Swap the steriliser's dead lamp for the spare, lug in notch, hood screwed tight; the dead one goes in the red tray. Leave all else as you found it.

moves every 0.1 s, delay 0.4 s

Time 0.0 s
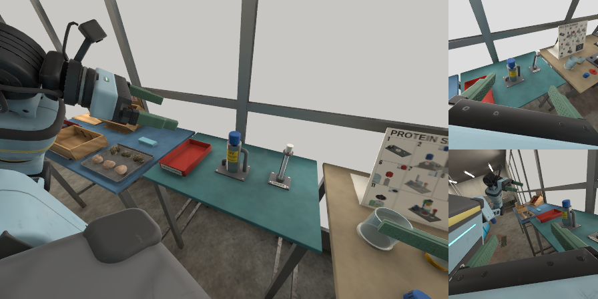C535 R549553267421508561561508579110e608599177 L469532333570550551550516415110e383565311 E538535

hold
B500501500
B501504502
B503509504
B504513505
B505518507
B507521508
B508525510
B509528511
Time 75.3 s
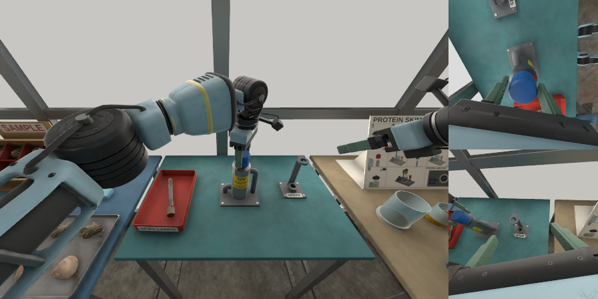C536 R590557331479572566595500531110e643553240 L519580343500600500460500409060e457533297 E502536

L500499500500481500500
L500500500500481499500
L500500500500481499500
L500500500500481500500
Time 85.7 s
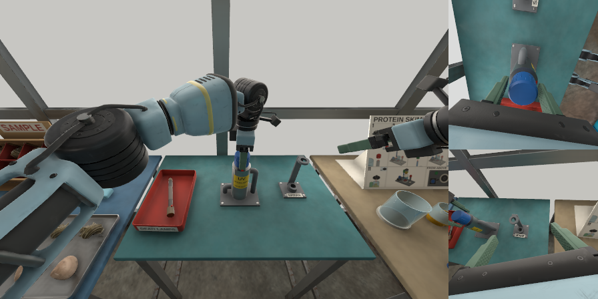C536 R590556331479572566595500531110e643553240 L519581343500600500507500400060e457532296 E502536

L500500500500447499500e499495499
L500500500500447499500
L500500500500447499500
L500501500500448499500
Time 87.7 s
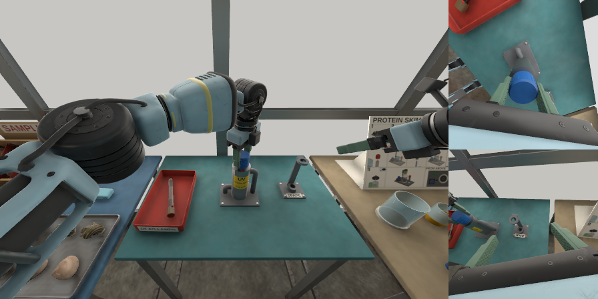C536 R590557331479572566595500531110e643553240 L519582344500600500569500572050e457530296 E502536

L500500501501554501500
L500500501501553502500
L500500501501553502500
L500500501501553502500
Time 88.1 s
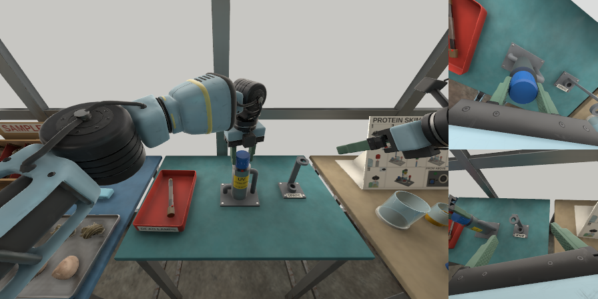C536 R590557331479572566595500531110e643553240 L519582344501600500600499505050e457532297 E502536

L500500501501552502500
L499500501502553502500
L499500501502553502500
L499500501502552502500
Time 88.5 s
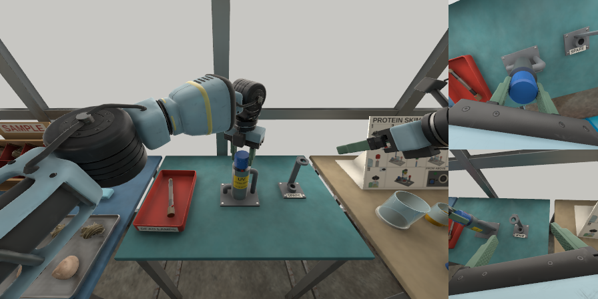C536 R590557331479572566595499531110e643553240 L519582344501600499573498432050e457533297 E502536

L500501501502553501500
L500501501502553501500
L500501501502553501500
L500501501502553501500
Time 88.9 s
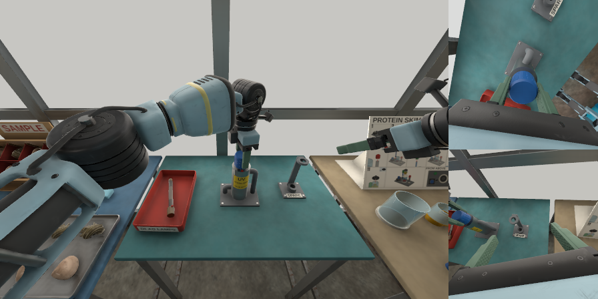C536 R590557331479572566595500531110e643553240 L519582344501600498502498400050e457534297 E502536

L500501502502553500500
L500501501501553500500
L500501501501553500500
L500501501501553500500
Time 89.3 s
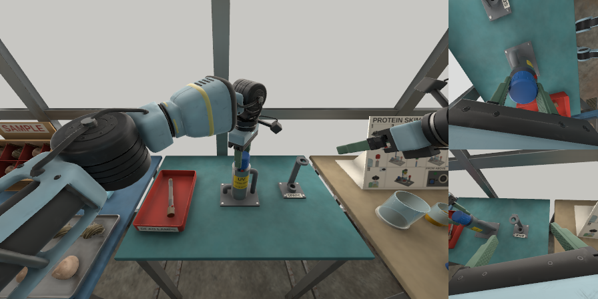C536 R590557331479572566595500531110e643553240 L519582344500600498431499428049e458535297 E502536

L500501501501553501500
L500501501501552501500
L500501501501549501511
L500501501501531501500
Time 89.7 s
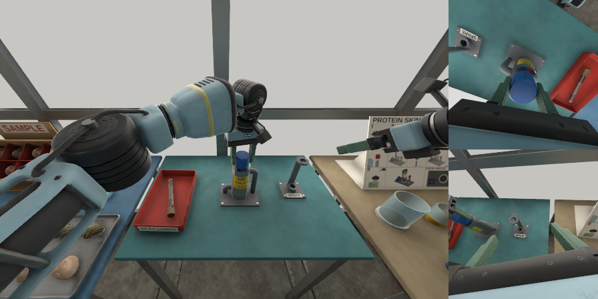C536 R590557331479572566595500531110e643553240 L519582344500600499400500510049e457535297 E502536

hold
L500500500501502500500
L500499500
hold
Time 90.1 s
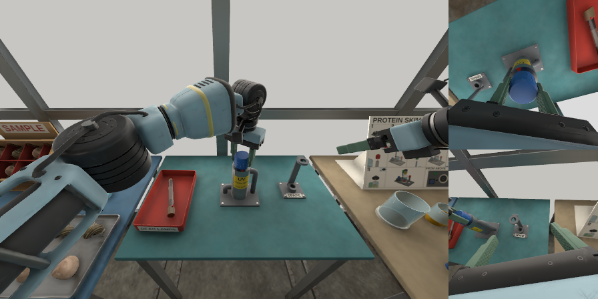C536 R590557331479572566595499531110e643553240 L519582344500600499425501567059e457536297 E502536

hold
hold
L501500500500477500500
L500500500500455499500
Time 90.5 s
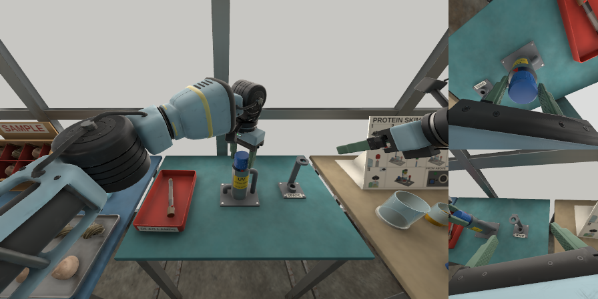C536 R590557331479572566595499531110e643553240 L519582344500600500428500570060e457536297 E502536

L500500500500448499500
L500500500500447499500
L500500500500446499500e501495500
L500500500500446499500
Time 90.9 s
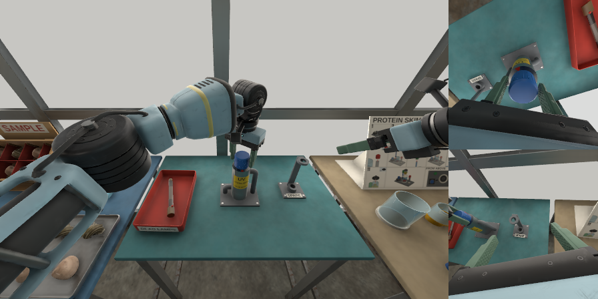C536 R590557331479572566595500531110e643553240 L519582344500600500410500543060e457536297 E502536

L500499500500447499500
L500499500500447499500
L500500500500447499500
L500500500500446498500
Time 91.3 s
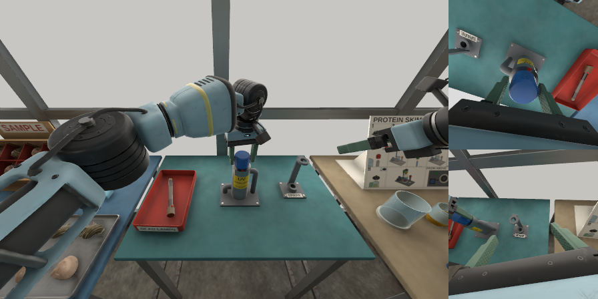C536 R590556331479572566595500531110e643553240 L519581343500600500411500455060e457533297 E502536

L500500500500446498500
L500500500500447499500
L500500500500447499500
L500500500500447499500
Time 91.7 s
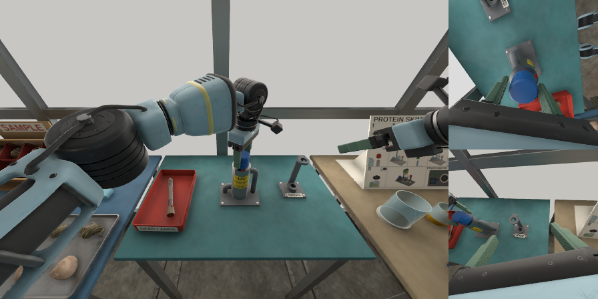C536 R590556331479572566595500531110e643553240 L519581343500600500471500404060e457533297 E502536

L500500501500446499500
L500499500500446499500
L500499500499447499500
L500500500499447499500e500495499
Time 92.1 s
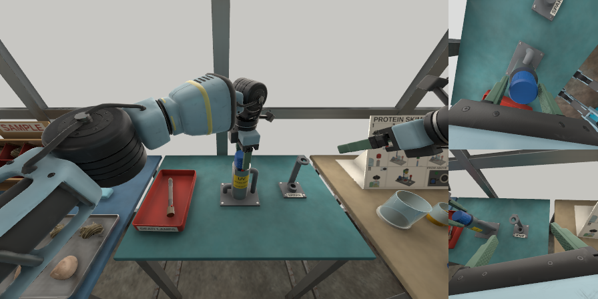C536 R590556331479572566595500531110e643553240 L519582343500600500540500408060e457532297 E502536

L500501500500447499500
L500500500500447499500
L500501500500446499500
L500499500500447499500
